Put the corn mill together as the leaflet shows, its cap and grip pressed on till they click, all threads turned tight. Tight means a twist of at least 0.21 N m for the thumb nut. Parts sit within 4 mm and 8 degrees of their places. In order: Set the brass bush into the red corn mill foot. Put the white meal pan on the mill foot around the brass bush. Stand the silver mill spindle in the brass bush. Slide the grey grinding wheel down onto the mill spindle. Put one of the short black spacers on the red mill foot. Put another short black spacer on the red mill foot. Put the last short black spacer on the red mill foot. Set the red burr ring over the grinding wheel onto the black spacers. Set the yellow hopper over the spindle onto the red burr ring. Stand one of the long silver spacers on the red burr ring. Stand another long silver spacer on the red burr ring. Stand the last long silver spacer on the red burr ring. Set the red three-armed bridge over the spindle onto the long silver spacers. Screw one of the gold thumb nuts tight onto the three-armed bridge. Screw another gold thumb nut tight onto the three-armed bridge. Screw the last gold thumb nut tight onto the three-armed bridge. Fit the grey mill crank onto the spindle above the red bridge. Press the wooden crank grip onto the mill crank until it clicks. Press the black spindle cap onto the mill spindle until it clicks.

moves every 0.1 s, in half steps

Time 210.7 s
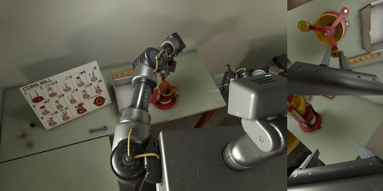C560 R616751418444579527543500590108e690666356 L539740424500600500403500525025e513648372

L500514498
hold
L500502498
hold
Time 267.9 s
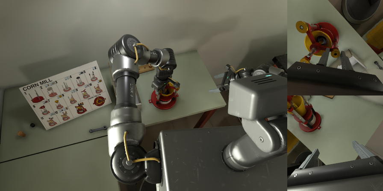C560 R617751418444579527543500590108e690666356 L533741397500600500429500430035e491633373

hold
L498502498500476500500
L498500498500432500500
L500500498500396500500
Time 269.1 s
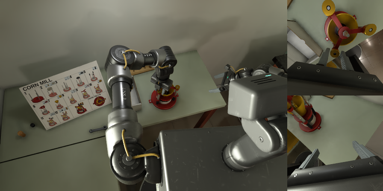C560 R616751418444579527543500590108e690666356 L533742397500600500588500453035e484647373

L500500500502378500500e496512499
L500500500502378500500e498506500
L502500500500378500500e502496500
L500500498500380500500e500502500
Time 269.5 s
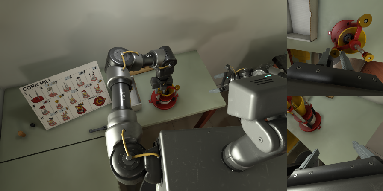C560 R616751418444579527543500590108e690666356 L533742397500600500598500522035e483649372

L500498500500380500500e504496501
L500502498500378500500e500502500
L500500500500378500500e502496500
L500500500500378500500e500502500
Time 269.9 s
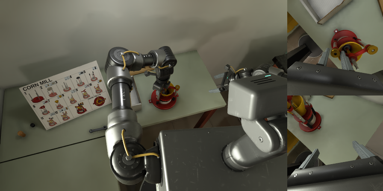C560 R616751418444579527543500590108e690666356 L533742397500600500553500585035e484649372

L500496502500378500500e502494500
L500502498500376500500e500502500
L500498500500376500500e498498498
L500502498500378500500e498502498
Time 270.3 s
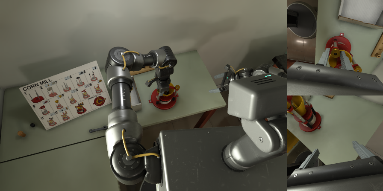C560 R616751418444579527543500590108e690666356 L533742397500600500465500594035e484648372

L498496502500378500500
L500500500500378500500e502496500
L500502498500378500500
L500500500502402500500
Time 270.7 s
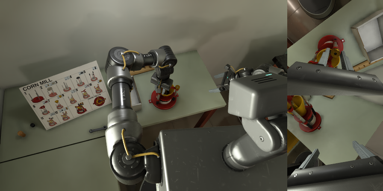C560 R616751418444579527543500590108e690666356 L533742397500600500409500541035e484648372

L500500498500444500500
hold
hold
L500500500
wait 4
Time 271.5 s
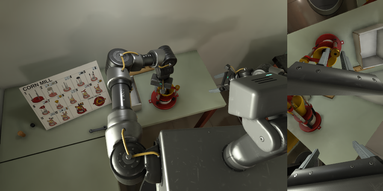C560 R616751418444579527543500590108e690666356 L533742397500600500404500526035e483650372

L500502500
hold
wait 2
L500498498500500500481
hold
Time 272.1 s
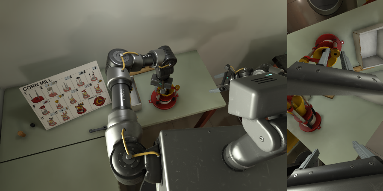C560 R616751418444579527543500590108e690666356 L533742397500600500404500526035e483651372

hold
hold
L500500500
hold
L500500500500506500500
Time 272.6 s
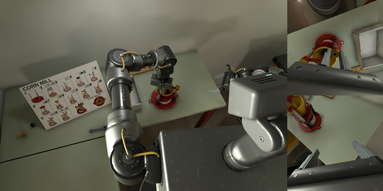C560 R616751418444579527543500590108e690666356 L533742397499600500404500526026e483650372

L500500500500544500500
L500500500500588498500e505474503
L500500500500614500500
L502500500500620500500
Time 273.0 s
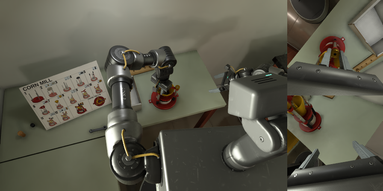C560 R616751418444579527543500590108e690666356 L533742397500600500432500573026e484647373

L502500500500620500500
L502500500500624500500
L502500500500624500500e511468504
L502500500500624500500
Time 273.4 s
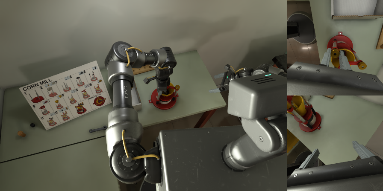C560 R616751418444579527543500590108e690666356 L533742397500600500507500600026e486642373

L502500500500622500500
L502500500500620500500e520466501
L502500500500620500500
L502500498500620500500e514480500
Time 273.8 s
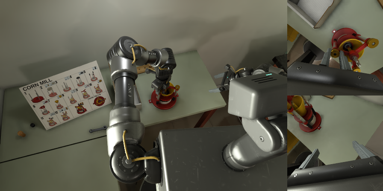C560 R616750418444579527543500590108e690665356 L533742397500600500569500572026e489636373

L502500498500622500500
L502500498500622500500e502500500
L502500498500624500500
L502500498500624500500e498504500
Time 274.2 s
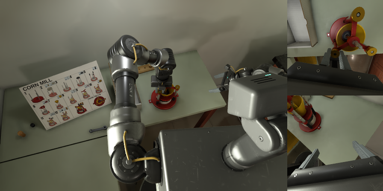C560 R616751418444579527543500590108e690666356 L533742397500600500599500490026e490634373

L500500498500622500500e500500500
L500500498500620500500e498506500
L500500498500622502500e498502500
L500500498500620500500
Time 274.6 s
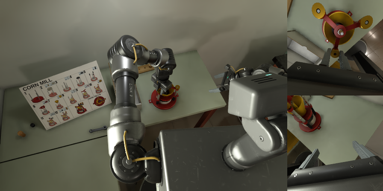C560 R617751418444579527543500590108e690666356 L533742397500600500570500428026e490634373

L500500498500622500500e500502500
L500500498500622500500e498504500
L500500500500624500500e498506500
L500500500500622500500e498504500
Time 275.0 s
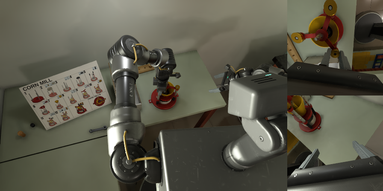C560 R617751418444579527543500590108e690666356 L533742397500600500496500400026e490634373

L500500500500622500500
L500500500500614500500
L500500500502576500500e506486499
hold
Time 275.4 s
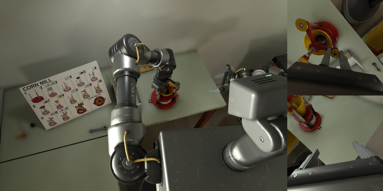C560 R617751418444579527543500590108e690666356 L533742397500600500430500428026e492632373

L500500500500508500500
hold
hold
hold
L500500500500500500510
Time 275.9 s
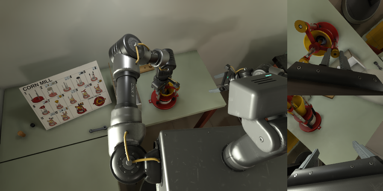C560 R616751418444579527543500590108e690666356 L533742397500600500429500429026e492632373

L500500500500500500508
hold
hold
L500500500500476500500
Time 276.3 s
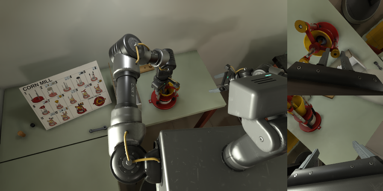C560 R616751418444579527543500590108e690666356 L533742397500600500430500429034e492632373

L500500500500432500500
L500500500500396500500
L498500500500382500500
L498500498500378500500
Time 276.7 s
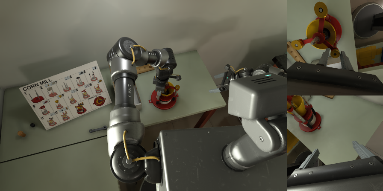C560 R616751418444579527543500590108e690666356 L533742397500600500478500403034e489637373

L500500500502378500500
L502500498500380500500
L500500500500380500500
L498500500500378500500
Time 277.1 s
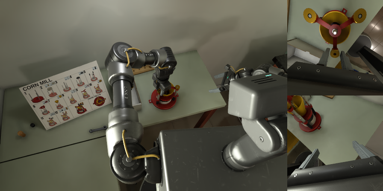C560 R616751418444579527543500590108e690666356 L533742397500600500563500422034e486643373

L498500500500378500500
L500500500500378500500
L500500498500380500500
L500500498500380500500e496514499
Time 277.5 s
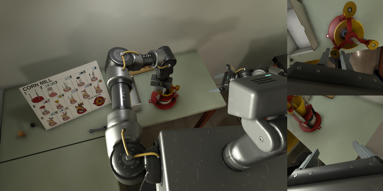C560 R616751418444579527543500590108e690666356 L533742397500600500598500481034e483649372

L500500500500378500500e500502500
L500500500500378500500e500496500
L500500500500380500500e500500500
L500498500500380500500e500500500
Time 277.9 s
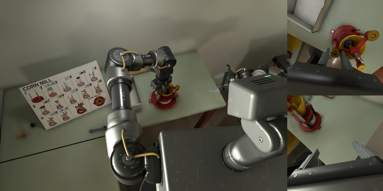C560 R616751418444579527543500590108e690666356 L533742397500600500582500558034e483649372

L500498500500378500500e504496501
L500500498500378500500e504498501
L500500500500380500500e504498501
L500500500500378500500e498500498
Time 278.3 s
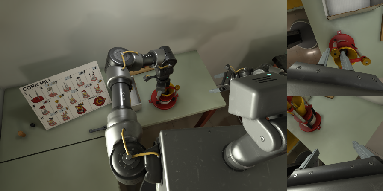C560 R616751418444579527543500590108e690665356 L533742397500600500506500600034e483649372

L500500500500378500500e500500500
L500500498500378500500e502500502
L500500500500378500500e502496500
L500500500500380500500
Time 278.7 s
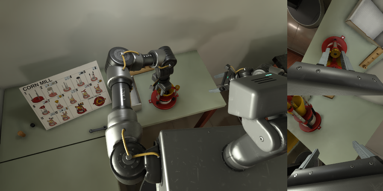C560 R616751418444579527543500590108e690666356 L533742397500600500440500580034e484649372

L500500500500378500500e498502498
L500500498500402498500
L500500500500444500500
L500498500500482500500
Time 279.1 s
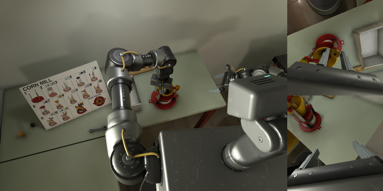C560 R616751418444579527543500590108e690666356 L533742397500600500404500528034e483650372

hold
hold
L500500500500500500481
hold
hold
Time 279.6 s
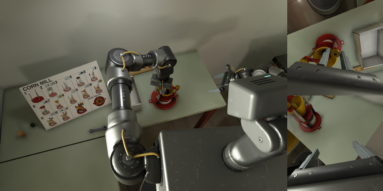C560 R616751418444579527543500590108e690666356 L533742397500600500404500527033e483650372

hold
L500500498500508500500e498492498
L500500498500546500500e504482501
L500500498500588500500
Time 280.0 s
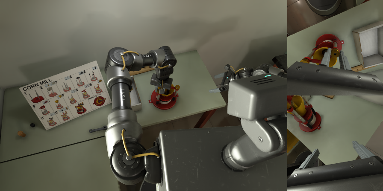C560 R616751418444579527543500590108e690666356 L533742397500600500405500531027e483648372

L500500500500616500500
L500500500500620500500
L500500500500620500500e512468502
L500500500500622500500
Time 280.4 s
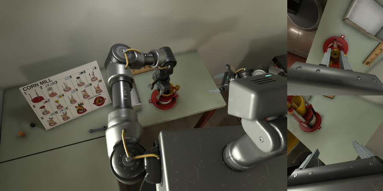C560 R616751418444579527543500590108e690666356 L533742397500600500458500591027e485644373

L500500500500624500500
L500500500500622500500
L500500500500622500500e520466501
L500500500500622500500
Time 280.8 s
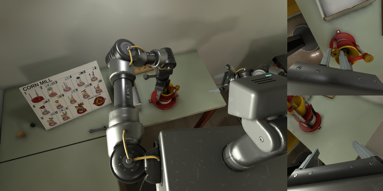C560 R616751418444579527543500590108e690666356 L533742397500600500527500596027e488638373

L500500500500622502500e514476500
L500500500500622502500
L500500500500622500500e502494500
L500500500500622500500e500496500
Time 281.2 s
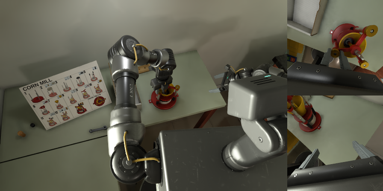C560 R616751418444579527543500590108e690666356 L533742397500600500593500537027e490634373

L500500500500622500500e496504501
L500500500500622500500e500498500
L500500500500622500500e498504500
L500500500500622500500e500502500
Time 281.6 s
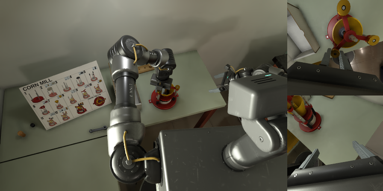C560 R616751418444579527543500590108e690666356 L533742397500600500595500469027e490634373

L500500500500624500500e500500500
L500500500500622500500e500502500
L500500500502622500500e500500500
L500500500502622500500e500502500
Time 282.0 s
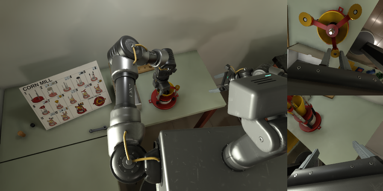C560 R616751418444579527543500590108e690666356 L533742397500600500534500406027e490635373

L502500500502622500500e500502500
L502500500500622502500e500498500
L502500500500622502500e498500500
L500500500502614500500
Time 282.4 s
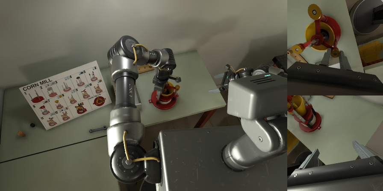C560 R616751418444579527543500590108e690666356 L533742397500600500456500410027e490635373

L500500500500578500500
hold
hold
hold
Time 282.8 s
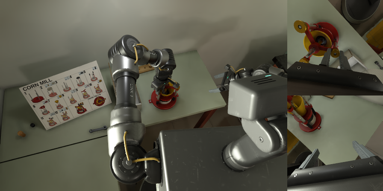C560 R616751418444579527543500590108e690666356 L533742397500600500428500431027e491634373

L500500500500500500510
L500500500500500500508
hold
hold
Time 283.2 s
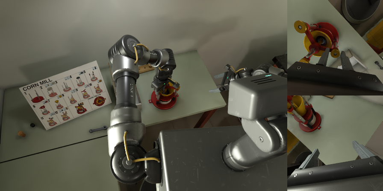C560 R616751418444579527543500590108e690666356 L533742397500600500428500431036e491634373

L500500498500492500500
L500500498500456500500
L500500500500414500500
L500500500500386500500
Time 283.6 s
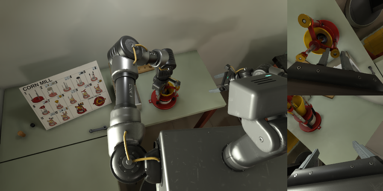C560 R616751418444579527543500590108e690666356 L533742397500600500448500414035e490636373

L500500500500378500500
L500500500500378500500
L500500500500378500500
L500500498500378500500
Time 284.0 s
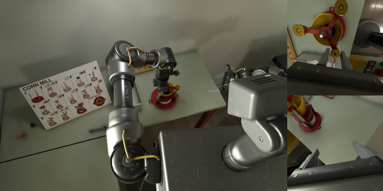C560 R616751418444579527543500590108e690666356 L533742397500600500526500403035e486642373

L500500498502378500500
L500500498500378500500
L500500500500378500500
L500500500500378500500
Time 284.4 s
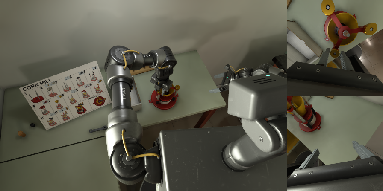C560 R616751418444579527543500590108e690666356 L533742397500600500587500452035e484648372

L500500500500376500500e500508500
L500500500500378500500
L500498500500378500500e504490501
L500502498500378500500
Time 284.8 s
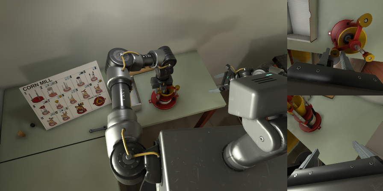C560 R616751418444579527543500590108e690666356 L533743397500600500595500530035e483650372

L500498500502378500500e505492503
L500502498500378500500
L500498500500380500500e498496498
L500500500500378498500e496502499
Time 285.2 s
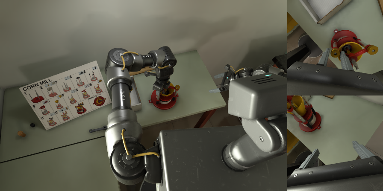C560 R616751418444579527543500590108e690666356 L533742397500600500544500590035e483650372

L500498500500378500500e504494501
L500500500500378500500e502498500
L500500500500378500500e504496501
L500500500500380500500e498502498
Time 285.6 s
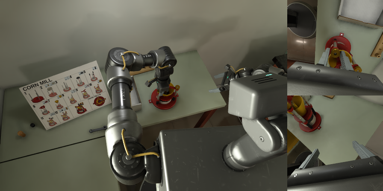C560 R616751418444579527543500590108e690666356 L533742397500600500465500594035e483649372

L500500500500378500500e498500498
L498500500500378498500e500500502
L500500500500386498500
L500498500500424500500
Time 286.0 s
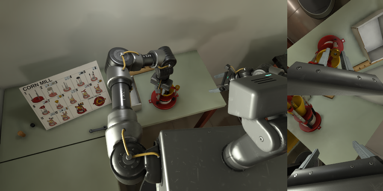C560 R617751418444579527543500590108e690665356 L533742397500600500413500550035e483649372

L500502498500464500500
hold
L500500498500500500500
hold
hold
